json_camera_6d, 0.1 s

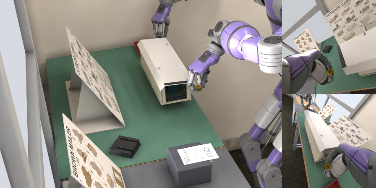R 101 -268 2051, 7 84 54, -58 47 -67, 18, tips 15 28 124, 23 62 126, 7 61 125, -11 43 55. L 211 -29 1632, 6 84 53, 86 -31 40, 18, tips 15 -30 124, 23 -64 125, 7 -63 125, -10 -42 56. Base. Camera 959, -6 -85 -53
{"right": {"position": [0.101, -0.268, 2.051], "rotation": [0.813, 0.267, -0.517, -0.578, 0.471, -0.667], "gripper": 0.018, "thumb": [0.015, 0.028, 0.124], "index": [0.023, 0.062, 0.126], "middle": [0.007, 0.061, 0.125], "ring": [-0.011, 0.043, 0.055]}, "left": {"position": [0.211, -0.029, 1.632], "rotation": [-0.499, -0.437, 0.748, 0.865, -0.308, 0.396], "gripper": 0.018, "thumb": [0.015, -0.030, 0.124], "index": [0.023, -0.064, 0.125], "middle": [0.007, -0.063, 0.125], "ring": [-0.010, -0.042, 0.056]}, "base": [0.000, 0.000, 0.000]}

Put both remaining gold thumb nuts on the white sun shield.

{"right": {"position": [0.100, -0.294, 2.020], "rotation": [0.975, 0.058, -0.214, -0.212, 0.532, -0.820], "gripper": 0.004, "thumb": [0.016, 0.039, 0.122], "index": [0.023, 0.056, 0.123], "middle": [0.006, 0.056, 0.123], "ring": [-0.010, 0.042, 0.056]}, "left": {"position": [0.184, -0.071, 1.635], "rotation": [-0.655, -0.369, 0.660, 0.753, -0.388, 0.531], "gripper": 0.003, "thumb": [0.016, -0.041, 0.122], "index": [0.022, -0.059, 0.123], "middle": [0.006, -0.059, 0.123], "ring": [-0.010, -0.042, 0.056]}, "base": [0.000, 0.000, 0.000]}
